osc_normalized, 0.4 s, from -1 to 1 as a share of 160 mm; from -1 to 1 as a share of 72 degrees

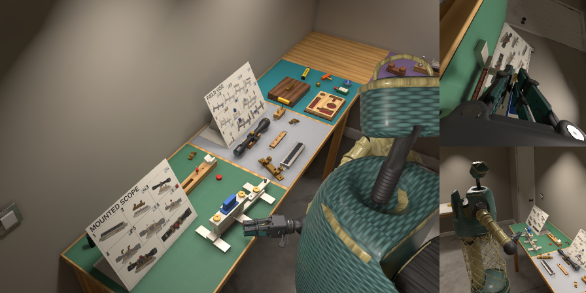R 460 17 100, 54 84 3, -2 -2 100, 12. Base. Camera -196 679 1347, 59 -46 -66, -61 -79 1

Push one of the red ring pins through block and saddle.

[0.012, 0.008, 0.002, -0.005, 0.008, -0.017, 0.99, 0.000, 0.000, 0.000]
